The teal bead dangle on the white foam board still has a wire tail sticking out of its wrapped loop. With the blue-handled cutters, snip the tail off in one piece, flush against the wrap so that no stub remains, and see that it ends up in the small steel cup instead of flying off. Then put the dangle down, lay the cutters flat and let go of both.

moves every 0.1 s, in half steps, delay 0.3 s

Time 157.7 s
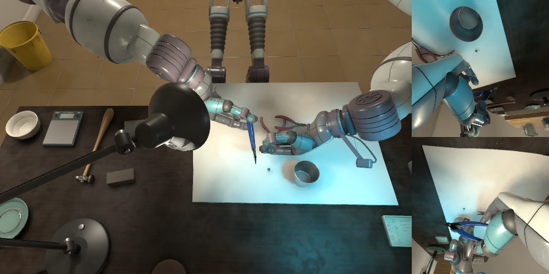C560 R520644343589512456499597526031t522523653i521594654m509555583e383589424 L530649327400504495498404474029t524476633i525408635m509446593e659621407

R497514533526510500500 L516498503479518482500i500502500
R497516533528510501500 L508498501476520481500t500499500m500500499
R497514532528510501500 L507502503476520481500t500498500i500503500m500500496
R503508528529512499500 L507500503476520481500t500499500i500501500m499500500
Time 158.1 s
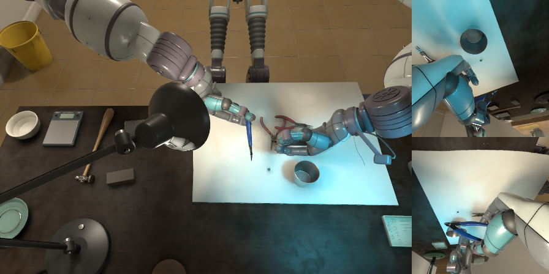C560 R520646348587518454501593538031t522523653i521594654m509555583e382587425 L538649328401510502490402483028t524475633i525409635m509446593e663618411

R508504523528512497500 L509498504476518481500t500497500i500502500m500500499
R512498518527512494500 L508498506476518481500t500499500m500500502
R513494516527512494500 L508500506476520481500t500499500
R515494515526512496500 L507500505474520480500t500498499i500503499m500500498
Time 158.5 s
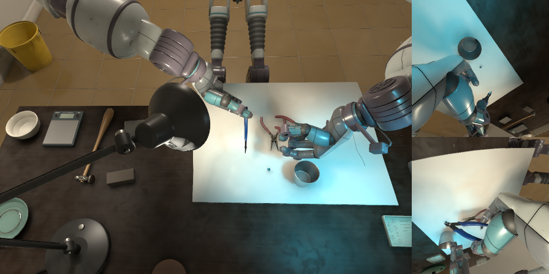C560 R520649354583528451506583556031t522523653i521594654m509555583e383586425 L540649329404526514475403504025t524474633i525411635m508446591e662614409

R516494513526512496500 L507500505476520479500t500500501i500501500m500500501e496474494
R516494513527512494500 L509498504476520479500t500498500i500502500m500500499e496472494
R514494513527512494500 L512498498476520479500t500499501i500499501m500500502e499476497
R512494512527512494500 L515500496478522480500t500499500e497478497
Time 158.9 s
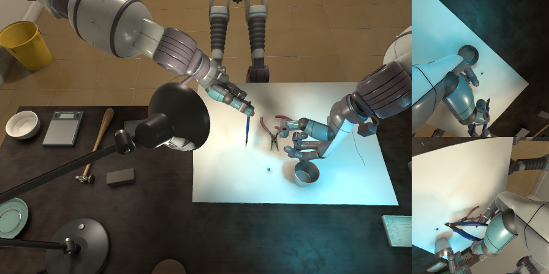C560 R522649358579535449515569570031t522523653i521594654m509555583e384586424 L542650331412543521463411527022t524472633i525413635m508446591e662610408

R509494508527512494500 L516500494481522479500i500499500
R506496502527512492500 L517500492481522479500
R503494499526512489500e498512499 L517500492481522479500
R500494496524512489500 L515498491479522478500
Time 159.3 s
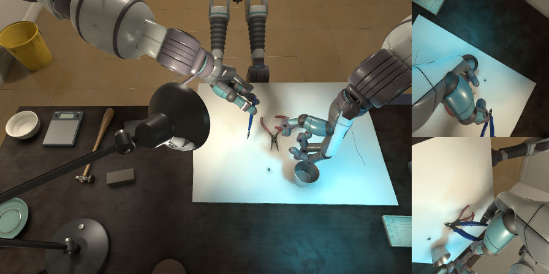C560 R525648361576542450525553581031t522523653i521594654m509555583e385586422 L546651331424560526456424548021t524471633i525413635m508446593e661604407

R498494495524512489500 L516498494479522478500
R498494495525510487500 L516500494481522479500
R500496496525510487500 L516500494481522479500
R499496493525512487500 L516502494481522479500
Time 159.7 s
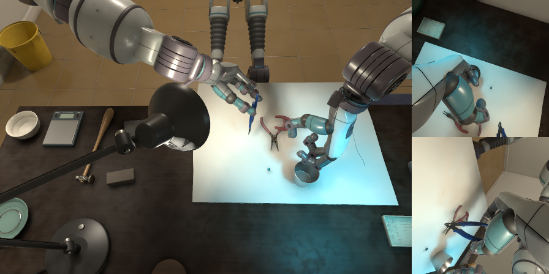C560 R526647360574546451536534587031t522523653i521594654m509555583e386588421 L550651329440575527455440566021t524471633i525413635m508446593e660601406

R498496495523512488500 L515502496481522479500
R499494497517508490500 L512500497484518482500e503480503
R499496497513506495500 L508498497489512489500e503484503
hold
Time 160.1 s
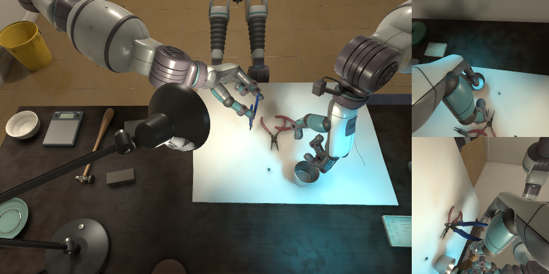C560 R525646359574549454546512588031t522523653i521594654m509555583e385593422 L554652328457587524459457581021t524471633i525413635m508446593e659598406

R501502498501500498500 L502502501498500499500
hold
L500500500
L501498498499502497500
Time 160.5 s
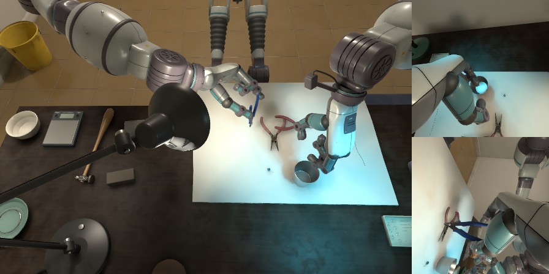C560 R525645359574550455550504587031t522523653i521594654m509555583e384595422 L556652327465591521462466586021t524471633i525413635m508446593e660595406

R500500496505500498500 L504500495496506494500
R497500488509502495500 L508500492492510488500
R493504480511502494500t499503500m500500501 L512502488488516482500
R493504475514500493500 L515500485486520477500
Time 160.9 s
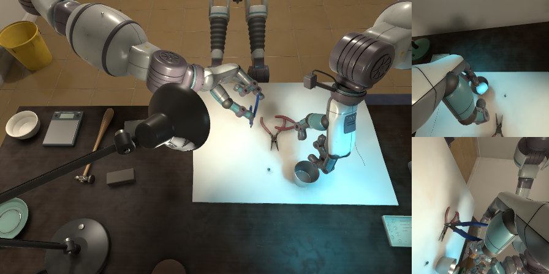C560 R525645359575549456549503587031t522523653i521594654m509555583e384596422 L557652327467592520463467587021t524471633i525413635m508446593e660595406

R494506473517500492500 L517500486484520476500
R492504473517502492500 L519502486482520475500
R491504475517502492500t500503500m500500501 L519502486483522473500
R493504475517502492500e512514488 L517500486483522473500e498484499
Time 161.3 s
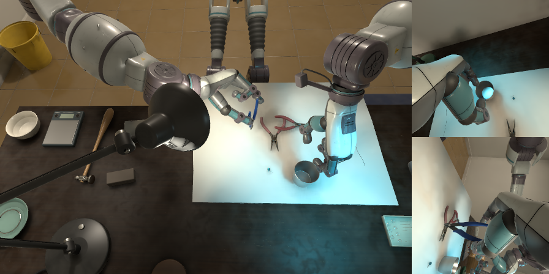C560 R524646354577550460550492586032t521522653i521594654m509555584e385599421 L560652324483597515470480593021t524471633i525413635m508446593e659593405

R494506473517502492500e513514486 L517502486482522475500e499486502
R494506473515502491500e512518488 L517504486482522475500e501490503
R494506473515502491500 L519504486484522476500
R496504470517502492500 L516502487484520476500
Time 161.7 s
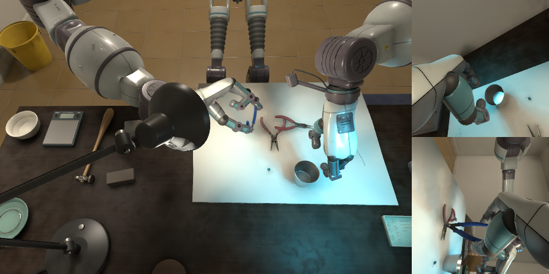C560 R522647349579550466550478584032t521522653i521594654m509555585e388603418 L565653320504600503484497599021t524471633i525413635m508446593e658591405

R498506469517500492500 L514502488483520473500t500499500i500501500
R499506467515500491500 L508500486483520473500t500498500i500502500
R502508466512500492500 L504498486483518473500m500500499
R502508464512498492500 L503498488484516471500t500498499m500500497e490484493
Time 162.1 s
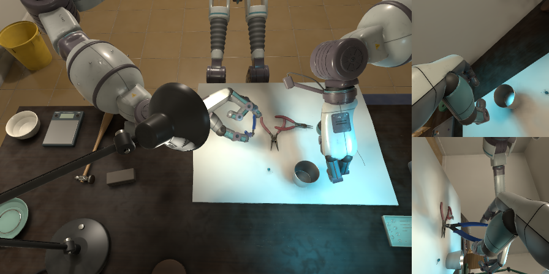C560 R521648343582549472549465580032t521522653i521594654m509555585e391607415 L570653317522597489501511599021t524471633i525413635m508446593e658589406

R503508462512498492500 L503498488484518471500t500499500i500502500m500500501
R504510460512500492500 L503498488484518471500t500499500m500501500
R507512459512500492500 L505500489484518471500t500501500i500501500m500500502
R507510459512498492500 L504498486484518471500t500498500i500502500
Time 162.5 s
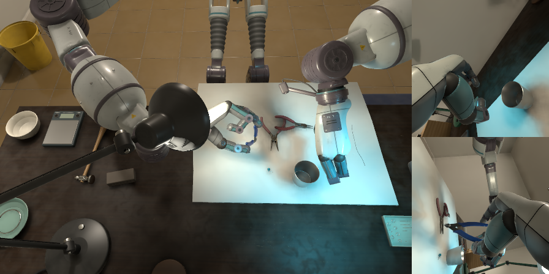C560 R521649336585547477546455577032t521522653i521594654m509555585e397612410 L572653313538589476516520597019t524469633i525414635m508445592e657588405

R508508460512498492500 L505500489484518471500t500499500m500500499e493492495
R510506461511500494500e537514475 L504500491484516471500t500499500i500501500m500500501
R509508463508500497500t501504499e541502474 L502502490486516472500t500497500i500502500m500500501
R512498462 L499502487486516477500t500499500m500500499e493506495
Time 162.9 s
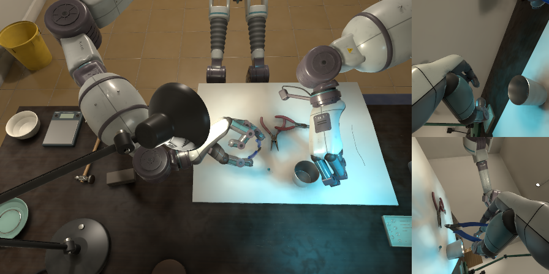C560 R523651327589543484541444572032t521522653i521594654m509555585e405617404 L573651309553573457536526590016t524468633i526417635m508446593e655587404

R516512468 L498524488491510485500i500501500m500499500e494522493
R518508464500500500500 L494532484m500500499e488518488
R517504461 L489536485t500499499i500502499m500500498
R516512468499498502500 L486546492t500501500i500501500m500500501
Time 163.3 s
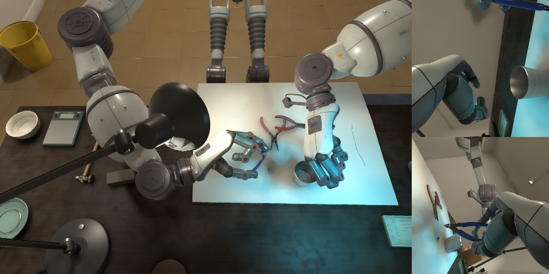C560 R525653319590542486539440570031t521523653i521594654m509555585e414619398 L574652307560557444551527582013t524466633i526418635m508446592e654585403

R514500471 L487528490t500499500i500502500m500500499
R512502481500500500500 L493520495i500499501m500500502
L498510499
R501500498 L498502499i500499500m500500501
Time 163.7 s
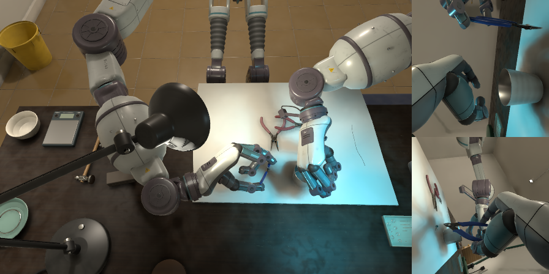C560 R529654311590542487538440570031t521523653i521594654m509555585e424620393 L571660303560556443552527581013t524466633i526419635m508446592e650590400

hold
hold
Ri500498500
R500502500t500502500m500500501
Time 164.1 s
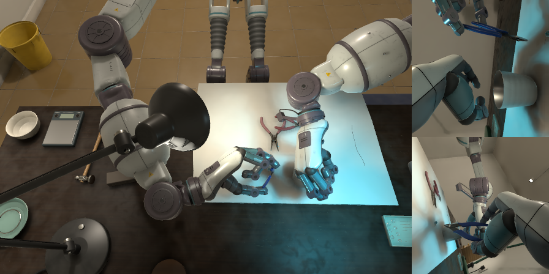C560 R530654309590542487538440570031t521523653i521594654m509555585e428621391 L571662303560556443552527581012t524465633i526419635m508446593e649592398

R498504499502498501500
R499506497i500498500m500500502
R501506498
R502506501502498501500
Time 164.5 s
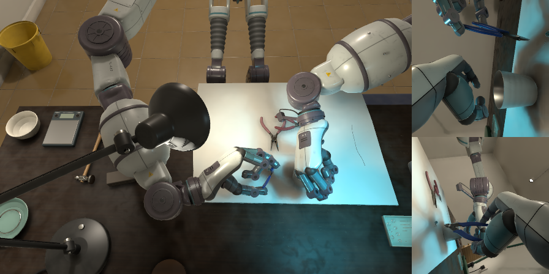C560 R530654309590542488538440570032t521522653i521594655m509555585e428621392 L571662303560556443552527581012t524465633i526419635m508446593e649592398

R500504500t500502500m500499501
R500504500502498501500
R500506500m500500501
R501506498502498501500i500498500m500500501
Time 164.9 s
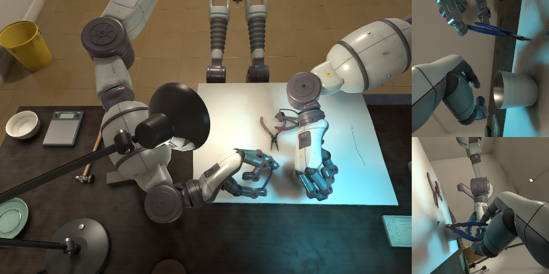C560 R530656309590542489537439570033t521522653i521595655m509555587e430622391 L571662303560556443552527581012t524465633i526419635m508446593e649592399

R499506497
R498506499502500501500t501503500
R500506500502500501500
R500504500502498501500
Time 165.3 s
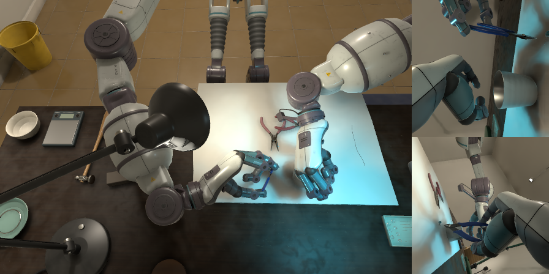C560 R530657309590543491537438570033t521521653i521595655m509554588e431622390 L571662303560556443552527581012t524465633i526419635m508446593e649592399

R500504500
hold
R500502500
hold
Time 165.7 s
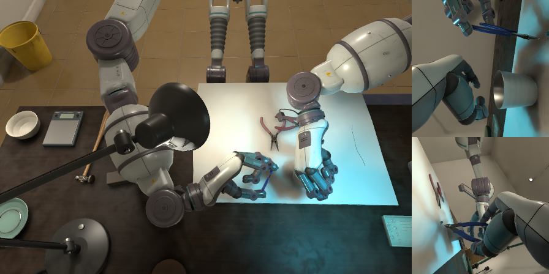C560 R529658309590543492536438569034t522521653i521595655m509554588e433623390 L571661303560556443552527581012t524465633i526419635m508446593e649592399

hold
hold
hold
hold
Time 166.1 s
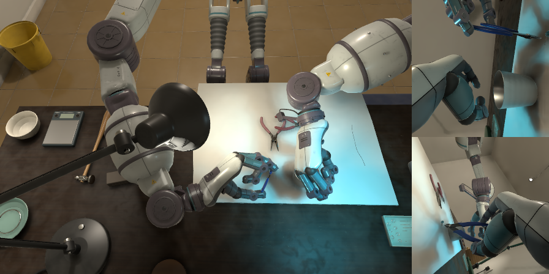C560 R529658309590544492536438569034t522521653i521595655m509554588e433623390 L571662303560556443552527581012t524465633i526419635m508446593e649592399

hold
hold
hold
R500500500
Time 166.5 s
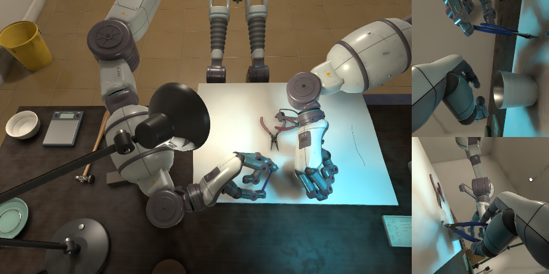C560 R529658309590544492536438569034t522521653i521595655m509554588e433623390 L571662303560557443552527581012t524465633i526419635m508446593e649592399

R500502500
R499504502
R499504502
R499504502
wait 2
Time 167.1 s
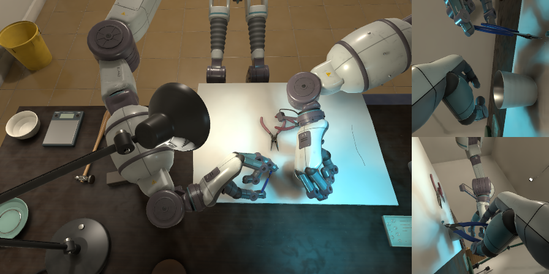C560 R529659309590544492536438569034t522521653i521595655m509554588e433623390 L571662303560557443552527581012t524465633i526419635m508446593e649592399

hold
R500500500
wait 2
R501502503
Rt499503500
hold
R500500500
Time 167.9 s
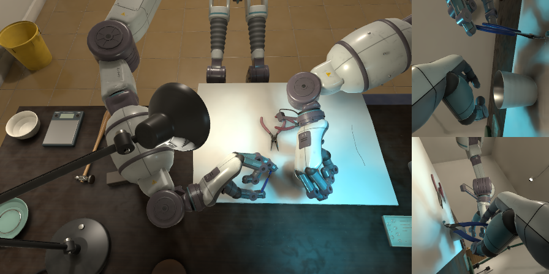C560 R529659309590544492536438569034t522521653i521595655m509554588e433624390 L571662303560557443552527581012t524465633i526419635m508446593e649592399

hold
hold
hold
hold
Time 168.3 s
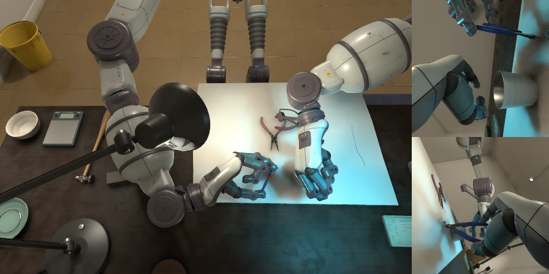C560 R530660309590544492536438569034t521520654i521595655m509554588e433624390 L571662303560557443552527581012t524465633i526419635m508446593e649592399

Ri501497500
Rt501504500
Rt501504499m500500499
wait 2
R500498500
hold
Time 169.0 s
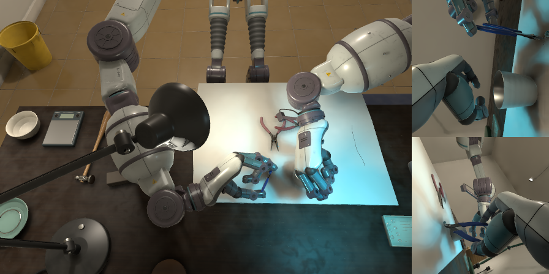C560 R530660309590544492536438569033t521521653i522596655m509554588e433624390 L571662303560557443552527581012t524465633i526419635m508446593e649592399

hold
hold
hold
hold
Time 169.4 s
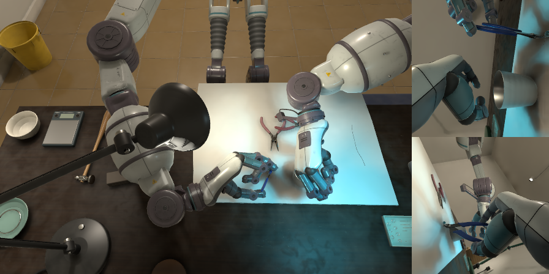C560 R530660309590544492536438569033t521521653i522595655m509554588e433624390 L571662303560557443552527581012t524465633i526419635m508446593e649592399

R499500502
hold
R497500501
hold
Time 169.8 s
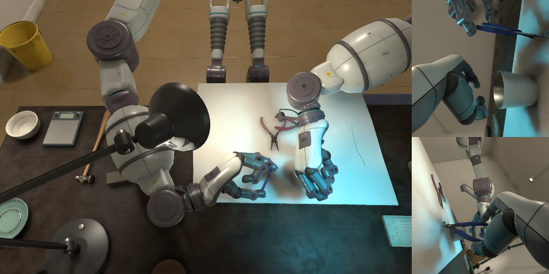C560 R530660309590544492536438569033t521521653i522595655m509554588e432624390 L571662303560557443552527581012t524465633i526419635m508446593e649592399

hold
R498500499
hold
R497498501
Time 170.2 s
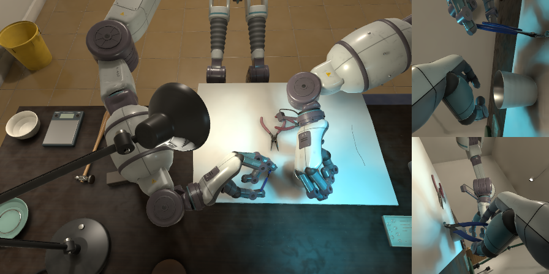C560 R529660310590544492536438569033t521521653i522595655m509554588e432624390 L571662303560557443552527581012t524465633i526419635m508446593e649592399

hold
hold
hold
hold
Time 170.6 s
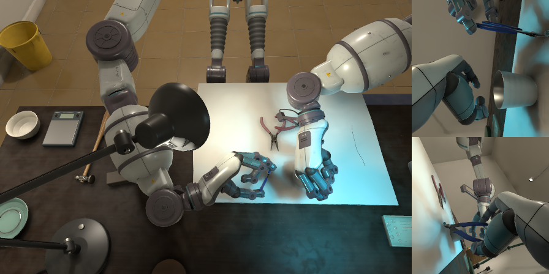C560 R529660310590544492536438569033t521521653i522595655m509554588e432624390 L571662303560557443552527581012t524465633i526419635m508446593e649592399

hold
hold
hold
hold
